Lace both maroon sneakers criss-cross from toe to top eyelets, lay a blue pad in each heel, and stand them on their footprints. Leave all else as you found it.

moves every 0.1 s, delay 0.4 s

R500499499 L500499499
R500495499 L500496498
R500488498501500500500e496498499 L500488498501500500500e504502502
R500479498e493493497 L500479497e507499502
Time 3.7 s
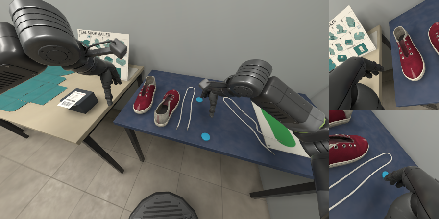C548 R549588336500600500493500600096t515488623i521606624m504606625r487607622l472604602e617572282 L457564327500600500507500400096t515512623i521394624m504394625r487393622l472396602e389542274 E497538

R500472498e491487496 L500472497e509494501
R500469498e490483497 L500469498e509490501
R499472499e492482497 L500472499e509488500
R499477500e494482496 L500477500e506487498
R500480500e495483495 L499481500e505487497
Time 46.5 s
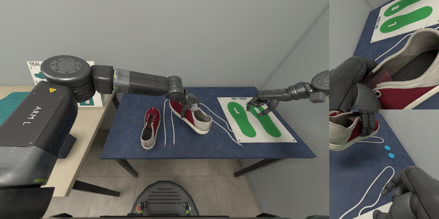C549 R608602335488598487428500569017t515524624i515570626m506543574r490540566l479539560e636571252 L535615343500600500416500446072t517497625i521412625m504409625r488406622l473407608e440545311 E500546

L523498496501520499500e528527498
L522503496501520499500
L519509496501517500500
L512516497501511500500
L504523498500505500500t499466496i499518499m500509500r500504500
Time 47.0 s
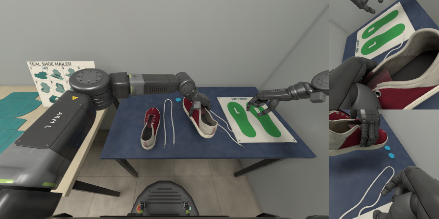C549 R608602335488598487428500569017t515524624i515570626m506543574r490540566l479539560e636571252 L547615342499600500402499478072t517497625i521412625m504409625r488406622l473407608e451554311 E500546

L499527499
L498527499
L499527499
L499527499
L500526499e508514495
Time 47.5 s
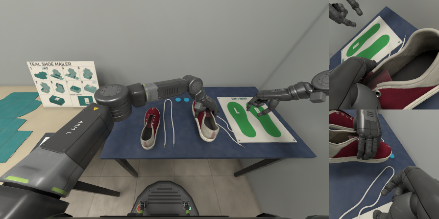C549 R608602335488598487428500569017t515524624i515570626m506543574r490540566l479539560e636571252 L555622341500600500400500502072t517497625i521412625m504409625r488406622l473407608e461565309 E500546

L499525499e508513495
L499521499e508511495
L499515499t498466496i500518499
L499507498
hold
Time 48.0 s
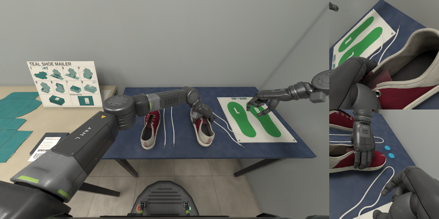C549 R608602335488598487428500569017t515524624i515570626m506543574r490540566l479539560e636571252 L555636341500600500400500502072t517497625i521412625m504409625r488406622l473407608e464574307 E500546

hold
hold
Lt498474499i500513500m500507500
Lt499491500i500505500m500502500r500501500l500501500
Lt500501500i500499500m500499500r500499500l500499500
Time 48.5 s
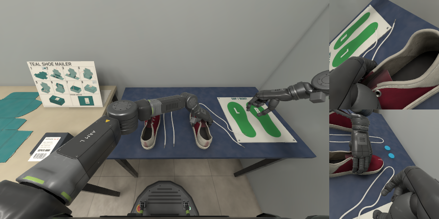C549 R608602336488598488428500569017t515524624i515570626m506543574r490540566l479539560e636571252 L555643341500600500400500502072t516497625i521412625m504409625r488406621l473407608e466578306 E500546

Lt500501500m500498500r500498500
L498501499t500501500i500498500m500497500r500497500l500497499
Lt500501500i500497500m500497500r500497500
Lt500504500i500492500m500495500r500495500l500496498
Lt499509499i500486499m500490500r500490500l499492496
Lt499511498i500489499m500489500l500494497
Lt499508499i500495500l499492496
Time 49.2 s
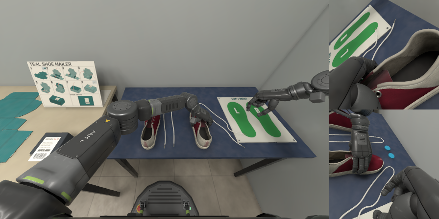C549 R608602336488598487428500569017t515524624i515570626m506543574r490540566l479539560e636571252 L555643341500600500400500502077t516501624i521411625m504407625r487404622l473406608e466578306 E500546

Li500497500
Lt500501500
hold
hold
hold
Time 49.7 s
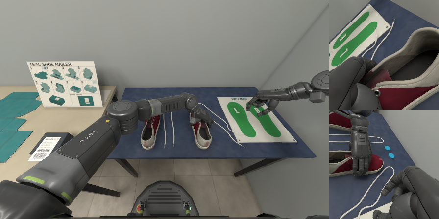C549 R608602336488598487428500569017t515524624i515570626m506543574r490540566l479539560e636571252 L555644341500600500400500502096t515511623i521396625m504394626r487394622l473399604e466578306 E500546

hold
L499496499
L499483499
L499468499
L499454498
L496448498e491469509
L483452499498499500500e479471509
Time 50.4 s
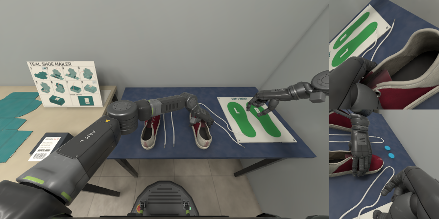C549 R608602336488598487428500569017t515524624i515570626m506543574r490540566l479539560e636571252 L555643341500600500400500502096t515513623i521396625m504394625r487393622l472395602e466578306 E500546

L468462499497497500500e465477509
L453476500496494500500e452486507
L445487501496493499500e446492503
L442494501496493499500e445496498
L443495501496493499500e447497495
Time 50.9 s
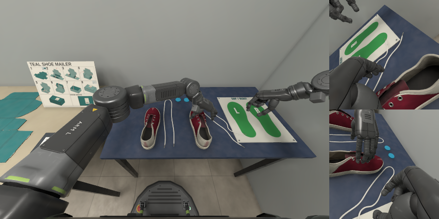C549 R608602336488598488428500569017t515524624i515570626m506543574r490540566l479539560e636571252 L551622341500600499400500501096t515513623i521396625m504394625r487393622l472395602e459566310 E500546

L444494500496493500500e450498492
L443494501495493500500e450499488
L442494501496493499500e452498485
L442495501496493499500e453498482
L443495501496493499500e456498480
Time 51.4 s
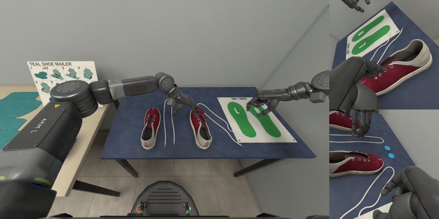C549 R608602335488598487428500569017t515524624i515570626m506543574r490540566l479539560e636570252 L525616341502600493401501489096t515513623i521396625m504394625r487393622l472395602e433561310 E500546

L443494501495493500500
L443494501495493500500
L443494500496493500500
L442495501496493499500
L442495501496493499500e469496474
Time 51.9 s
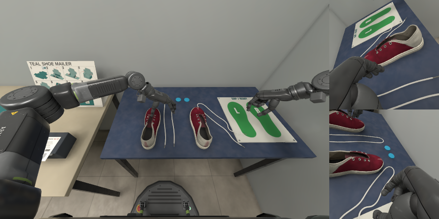C549 R608602335488598487428500569017t515524624i515570626m506543574r490540566l479539560e636571252 L496614341505599487403502477096t515513623i521396625m504394625r487393622l472395602e408560301 E500546

L442495501496493500500
L445494501496493500500
L453495500496494500500
L463496500497495500500
L475497500
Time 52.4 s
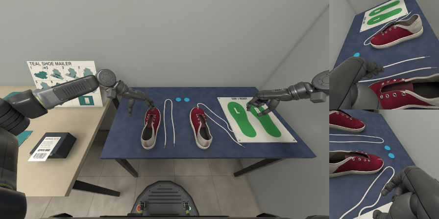C549 R609602335488598487428500569017t515524624i515570626m506543574r490540566l479539560e637571252 L468611341508598481406501465096t515513623i521396625m504394625r487393622l472395602e390560288 E500546

L483498500499498500500
L491499499
hold
hold
hold
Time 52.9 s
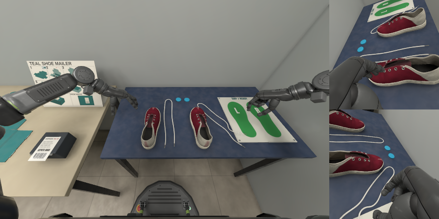C549 R609602336488598488428500569017t515524624i515570626m506543574r490540566l479539560e637571252 L449609341511597477410500457096t515513623i521396625m504394625r487393622l472395602e382559278 E500546

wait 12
B500506500
B500520501
B499535501
B499543501
B499541501
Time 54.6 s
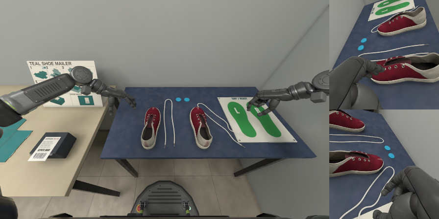C549 R609602335488598487428500569017t515524624i515570626m506543574r490540566l479539560e637571252 L448609341511597476410499456096t515513623i521396625m504394625r487393622l472395602e381559277 E500546

B500529501
hold
hold
L509497500
hold
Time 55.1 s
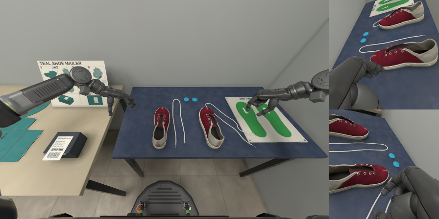C549 R608601336488599488428500569017t515524624i515570626m506543574r490540566l479539560e638571252 L448609341511597476410500456096t515513623i521396625m504394625r487393622l472395602e382560277 E500546

hold
hold
hold
hold
hold
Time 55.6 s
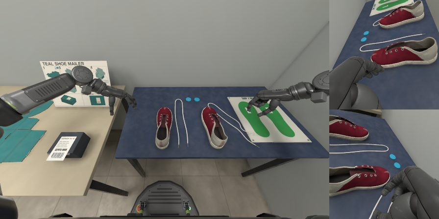C549 R608603335487598487428499570017t515524624i515570626m506543574r490540566l479539560e635571252 L448609341510597477410499457096t515513623i521396625m504394625r487393622l472395602e379559277 E500546

hold
hold
hold
hold
hold
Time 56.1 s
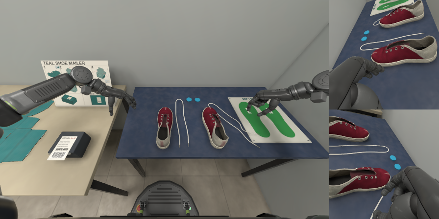C549 R609602336488598487428500569017t515524624i515570626m506543574r490540566l479539560e637571252 L448609341511597476410499456096t515513623i521396625m504394625r487393622l472395602e381559278 E500546

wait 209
Rt500494501i500507501
Rt500483502i500517502
Rt500475501i499525500
Rt500474499i500524498
Rt501482498i501519496
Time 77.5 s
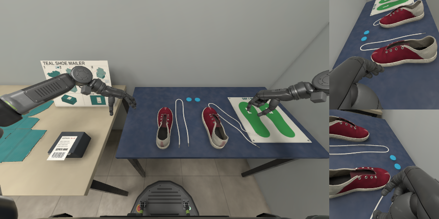C549 R609602335488598487428500569017t515524624i515570626m506543574r490540566l479539560e637571252 L448609341511597476410499456096t515513623i521396625m504394625r487393622l472395602e381559278 E500546

Rt500489498i501511497
Rt500493498
Ri500501500
hold
Ri500501500
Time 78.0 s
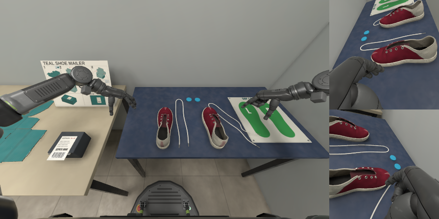C549 R609602335488598487428500569062t515495625i515600625m506543574r490540566l479539560e637571252 L448609341511597476410499456096t515513623i521396625m504394625r487393622l472395602e381559278 E500546

hold
hold
hold
hold
hold
hold
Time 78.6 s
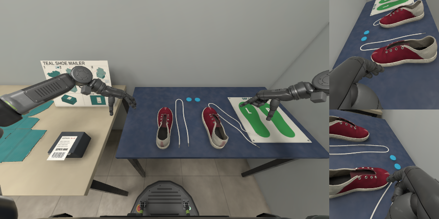C549 R609602335488598487428500569072t515488623i515606623m506543574r490540566l479539560e637571252 L448609341511597476410499456096t515513623i521396625m504394625r487393622l472395602e381559278 E500546

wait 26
R488502497499497500500t500505501i500498500 L510501506501500501500
R475506496498493501500t500511501i500493502 L522502513503499501500
R460511494496489502500t500515501i500489502 L534504520505498502500
R452513493495486502500t500513497i500485499 L540505524506498502500
R447514492494484502500t500512491i500487495 L545506526506498503500e530499530
R445514491494484503500t501513483i500489489 L546506527506498503500e533499529
R445514491495484503500i501489484 L543505525506498502500e533499526
R444514491495484503500t500510491i501490488 L540504523506498502500e532499523
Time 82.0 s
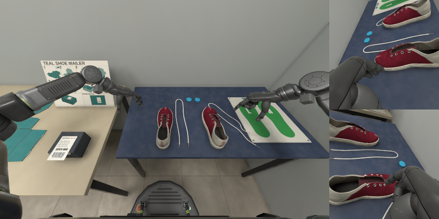C549 R598605333488598482421501561055t515501624i515597626m506543574r490540566l479539560e635574254 L458610347509598481411499455096t515513623i521396625m504394625r487393622l472395602e385560283 E500546

R445515491495484502500t500510496i501490493 L530503517505498501500e525499517
R445515491494485502500t501510499i501491499 L520502511504499501500
R445514491494485502500t501509500i501489500 L508500505
R444515490495485503500t501506500 L502499501
R445517490495485503500t501504500i501494500
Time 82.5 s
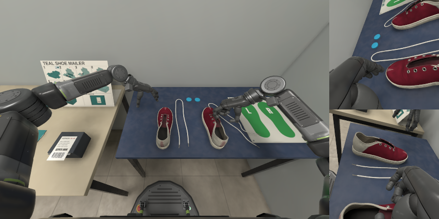C549 R571613328491595470407502537027t516518607i516576608m506543574r490540566l479539560e627584266 L479614360505599490412499452096t515513623i521396625m504394625r487393622l472395602e401560297 E500546

R448520491495486502500t500504500i500496500
R454529493496489501500t499496499i500497498m500500499r500500499l500500499
R459537493498493501500t499497500i500498500m500501500r499500500l501500500
R467543493t500502500i500499500m500500501
R473544494t501503500m500500501e482517498
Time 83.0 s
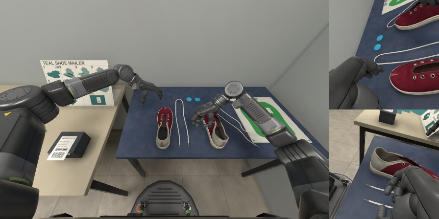C549 R544621323497591459401501511009t518530607i518564608m506543574r490540566l479539560e612594279 L482614363504600492413500451096t515513623i521396625m504394625r487393622l472395602e406559300 E500546

R479538495t501503500e486513498
R485528497t500501499i500497499m500500499r501500499l500500499
R492515498t500501500i500500499m500501500r501500500l500499500
Rt500501500m500501500l500499500
Ri500501500m500500501l500500501
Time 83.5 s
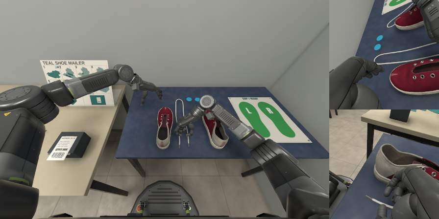C549 R526641320500590456400501502007t517531607i518562608m506543575r490540566l479539560e599604283 L482614363504600492413500451096t515513623i521396625m504394625r487393622l472395602e406560300 E500546

L501499499
hold
R500500499
R501507499
R502515500
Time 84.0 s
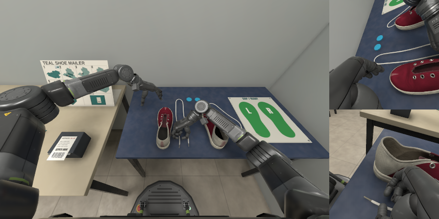C549 R523647319499590456400500502006t518532606i518562607m506544574r491540566l479539560e596607283 L482614363504600492413500451096t515513623i521396625m504394625r487393622l472395602e406560300 E500546

R501515500500500501500
R500511499
R500505499
hold
hold
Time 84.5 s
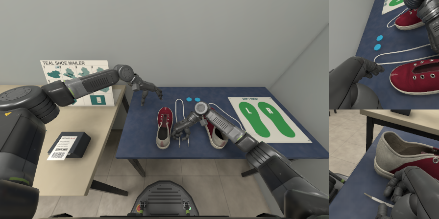C549 R524651319499590456400500502006t518532606i518562608m506543575r491540566l479539560e595607282 L483614363504600492413500451096t515513623i521396625m504394625r487393622l472395602e406560300 E500546

Rt500502500i500498500
Rt500505500i501495500
hold
Ri500495500
Ri500495500
Ri500495500
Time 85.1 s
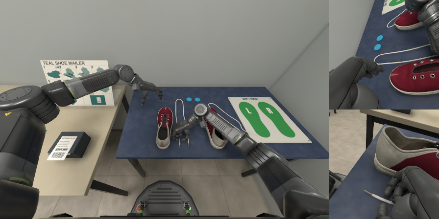C549 R524653319499590456400499502004t518533606i518561608m506543575r491540566l479539560e595608282 L483614363504600492413500451096t515513623i521396625m504394625r487393622l472395602e406560300 E500546

Rt500501500i501495500
Rt500502500i501495499
Rt500504500i501495499
hold
Rt499504500
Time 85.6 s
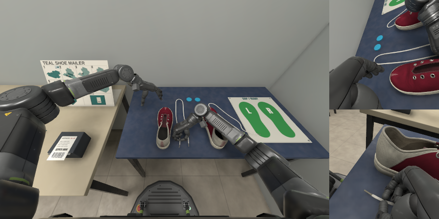C549 R524653319499590456400499502000t518537606i519553608m506543575r491540566l479539560e595608282 L483614363504600492413500451096t515513623i521396625m504394625r487393622l472395602e406560300 E500546

Rt499502499i500497498m500500499l500500499
Rt500504497i501495496m500500497r500500497l501500497
hold
R500500499t500505497m500500497
Rm500500497r500500497l500500497
Rm500500497
Rm500500497r499500497
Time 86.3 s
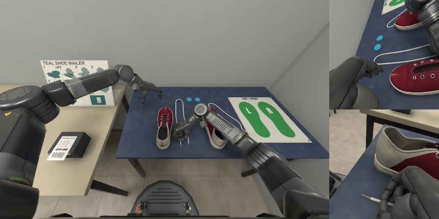C549 R524653319499590456400499502000t518539607i519551609m506543574r491540566l479539559e595608282 L483614363504600492413500451096t515513623i521396625m504394625r487393622l472395602e406560300 E500546

Rm500500497r499500497l500501498
Rm500500497
R500496499m500500497r500501498
R500485500501501499500m500501498l500501499
R499473502503502499500t500504498r500501499
R498469506507507498500t500503499i500496498m500500501r500501500
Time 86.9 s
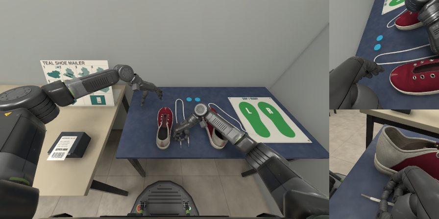C549 R524653319499590456400499502000t518539607i520551608m506544568r490540560l479539555e595608282 L483614363504600492413500451096t515513623i521396625m504394625r487393622l472395602e406560300 E500546

R498472510510511496500m500500502r500501501l501500501
R497476513512514495500
R497478514513515495500m500500502r500500501
R496480513514514496500r500500501l500500501
R496479513514514496500
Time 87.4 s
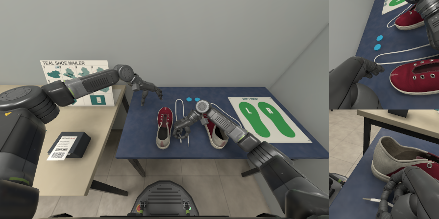C549 R523645320498592460400501506000t518539607i520551608m506544565r490541558l478541553e597606282 L483614363504600492413500451096t515513623i521396625m504394625r487393622l472395602e406560300 E500546

R496480513513514495500
R497480514513515495500
R496480515513515495500
R495481519513514496500
R492484528513513496500
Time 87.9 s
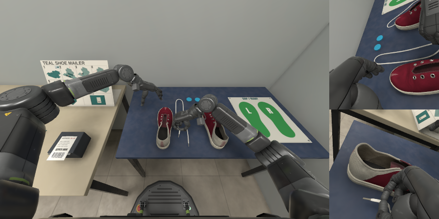C549 R522635328499598482405504531000t518538607i520551609m506544568r490542560l478541554e602603282 L483614363504600492413500451096t515513623i521396625m504394625r487393622l472395602e406560300 E500546

R491487538511511496500
R490495546507507497500
R490502548
R492505542
R494503530
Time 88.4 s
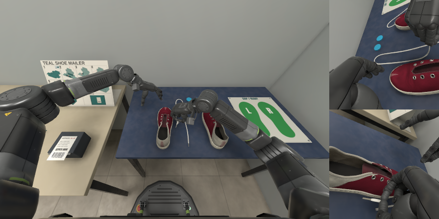C549 R519626339504600504416501554000t518538607i520551609m506544568r490542560l478541554e600601285 L483614363504600492413500451096t515513623i521396625m504394625r487393622l472395602e406560300 E500546

R497501515t500504498
R499499504i501496497m500500499r500500499
Ri500497497
Rt500503498
Rm500500501r500500501
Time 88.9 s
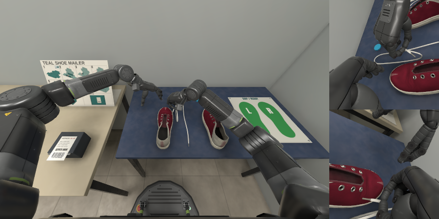C549 R515626360507599509420501559000t518538607i520551609m506544568r490542560l478541554e589598294 L483614363504600492413500451096t515513623i521396625m504394625r487393622l472395602e406560300 E500546

hold
Ri501496498
L501498499
hold
hold
